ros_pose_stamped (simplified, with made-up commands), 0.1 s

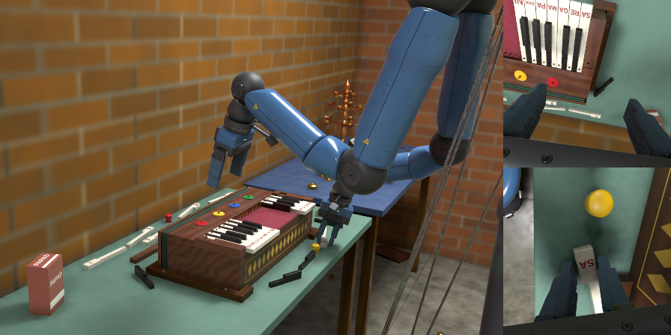R 414 -281 19, 23 7 -97, 92 30 24, 28. L 534 136 301, 27 -5 -96, 1 100 -5, 94. Base. Camera -102 1233 677, 44 -86 -27, -88 -47 4
right_pose: {position: {x: 0.4136, y: -0.2808, z: 0.0191}, orientation: {x: 0.585, y: 0.802, z: 0.098, w: 0.074}}
right_gripper: {position: 0.0280}
left_pose: {position: {x: 0.5342, y: 0.1357, z: 0.3011}, orientation: {x: 0.001, y: 0.991, z: -0.026, w: 0.134}}
left_gripper: {position: 0.0940}
base: {forward: 0.0000, left: 0.0000, turn_left: 0.000}

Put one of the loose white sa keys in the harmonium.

right_pose: {position: {x: 0.4132, y: -0.2806, z: 0.0193}, orientation: {x: 0.585, y: 0.802, z: 0.098, w: 0.074}}
right_gripper: {position: 0.0000}
left_pose: {position: {x: 0.5342, y: 0.1357, z: 0.3011}, orientation: {x: 0.001, y: 0.991, z: -0.025, w: 0.134}}
